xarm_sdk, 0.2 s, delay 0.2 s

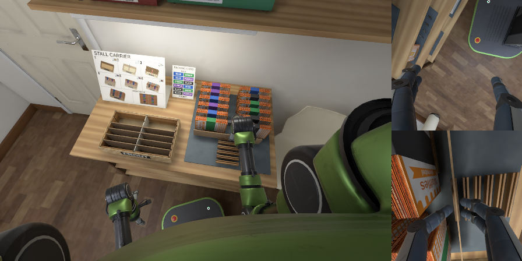R 435 -313 78, 0 0 -100, -91 41 0, 14, tips 0 -16 145, 12 15 147, -12 15 146. L 223 236 -14, 17 2 -98, -98 -10 -17, 126, tips 0 75 145, 12 -74 147, -12 -74 147. Base. Head -15 62. Camera 93 -17 904, 45 -12 -88, -26 -97 0
right.set_servo_cartesian([435.3, -313.2, 78.0, 179.9, 0.2, -114.2])
right.set_gripper_position(95)
right.move_thumb(0.0, -16.1, 145.4)
right.move_index(11.5, 15.2, 147.0)
right.move_middle(-11.5, 14.8, 146.3)
left.set_servo_cartesian([223.3, 236.0, -13.7, -170.0, 0.1, -84.2])
left.set_gripper_position(850)
left.move_thumb(0.0, 75.2, 145.4)
left.move_index(11.5, -74.1, 146.5)
left.move_middle(-11.5, -74.1, 146.5)
base.move(0.0, 0.0, 0.0)
head.move(-15.1, 62.2)

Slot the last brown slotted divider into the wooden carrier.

right.set_servo_cartesian([435.3, -313.2, 78.1, 179.9, 0.2, -114.2])
right.set_gripper_position(4)
right.move_thumb(0.0, -8.5, 145.5)
right.move_index(11.5, 6.3, 146.1)
right.move_middle(-11.5, 7.6, 146.4)
left.set_servo_cartesian([223.5, 236.1, -13.8, -170.0, 0.1, -84.2])
base.move(0.1, 0.1, 0.0)
